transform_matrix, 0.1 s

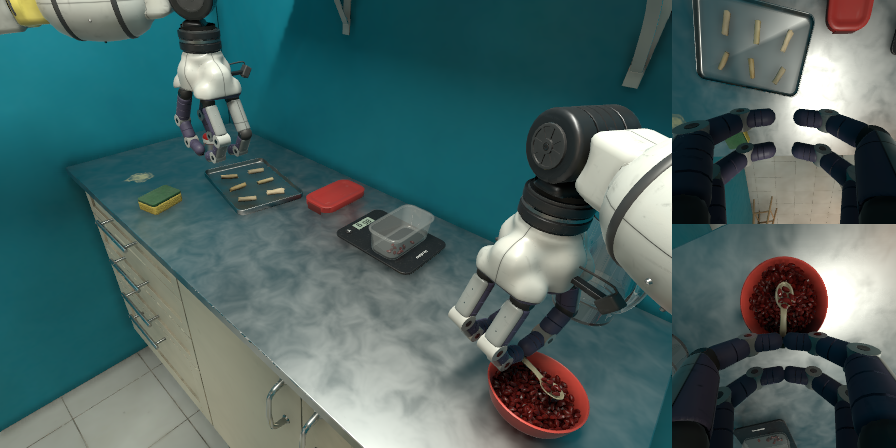R 728 -284 73, 0 0 -100, -94 34 0, 0, tips 29 -14 210, 29 12 210, -29 11 210, -29 -11 210. L 713 443 169, 0 0 -100, -6 -100 0, 25, tips 29 26 211, 29 -25 210, -29 -25 210, -29 25 210. Camera 223 -358 577, 63 54 -55, 66 -75 3
right matrix: -0.342 -0.940 0.001 0.728 -0.940 0.342 0.003 -0.284 -0.003 0.000 -1.000 0.073; gripper: 0.000; thumb: 0.029 -0.014 0.210; index: 0.029 0.012 0.210; middle: -0.029 0.011 0.210; ring: -0.029 -0.011 0.210
left matrix: 0.998 -0.065 0.002 0.713 -0.065 -0.998 -0.003 0.443 0.003 0.002 -1.000 0.169; gripper: 0.025; thumb: 0.029 0.026 0.211; index: 0.029 -0.025 0.210; middle: -0.029 -0.025 0.210; ring: -0.029 0.025 0.210

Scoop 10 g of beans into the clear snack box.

right matrix: -0.340 -0.940 0.034 0.730 -0.935 0.342 0.094 -0.282 -0.100 0.000 -0.995 0.074; thumb: 0.029 -0.012 0.209; index: 0.029 0.009 0.209; middle: -0.029 0.007 0.208; ring: -0.029 -0.007 0.208
left thumb: 0.029 0.025 0.211; middle: -0.029 -0.026 0.210; ring: -0.029 0.026 0.210
